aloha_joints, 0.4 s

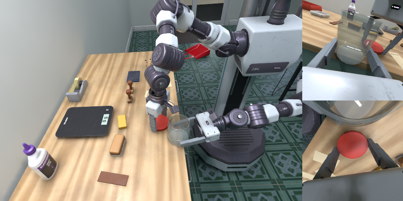R joints -19 128 -1 96 -62 32 -131, 400 -540 14, 0 0 -100, 87 -49 0, 81. L joints 66 -22 -83 62 -6 -7 -117, 473 -467 25, 19 -98 -10, -98 -19 0, 81. Torso joints 484. Camera 883 -530 591, -73 -6 -68, -1 100 -7
[1.152, -0.381, -1.455, 1.086, -0.110, -0.116, -2.040, 0.78, -0.328, 2.226, -0.012, 1.674, -1.088, 0.566, -2.279, 0.78, 0.484]

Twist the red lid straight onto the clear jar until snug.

[1.151, -0.380, -1.455, 1.087, -0.109, -0.116, -2.040, 0.72, -0.258, 2.349, -0.040, 1.591, -1.156, 0.736, -2.390, 0.70, 0.484]
